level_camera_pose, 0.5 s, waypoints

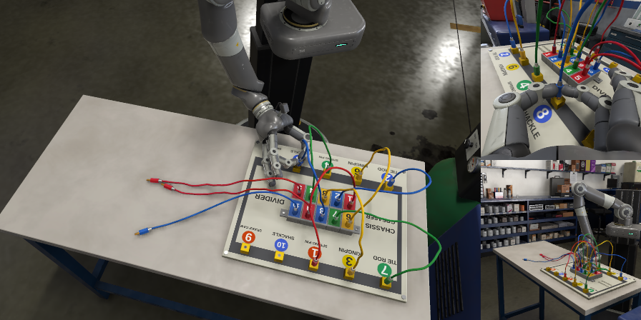R 168 860 581, 53 28 -80, -81 -9 -57, 4, tips 0 -17 159, 30 95 177, 0 11 160, -30 95 176. Base. Camera 919, 0 83 56, 100 0 0
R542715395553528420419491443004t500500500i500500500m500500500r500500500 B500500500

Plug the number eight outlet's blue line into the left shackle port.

R541717396554528421419492442000t500515490m500474481r500500499
